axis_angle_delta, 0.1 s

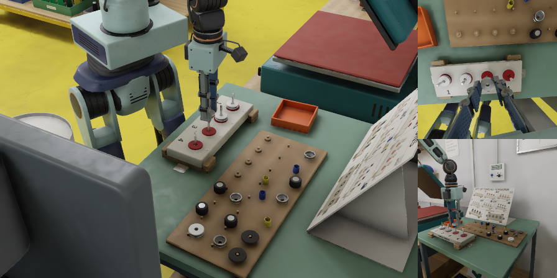R 431 -26 107, 0 -1 -100, 53 -85 1, 31. Base. Camera 1208 -640 771, -62 49 -61, 63 78 -1

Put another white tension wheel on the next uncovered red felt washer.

position: 0.0 0.1 -1.2; rotation: -0.65 0.75 -0.12 0.1; gripper: 2.5
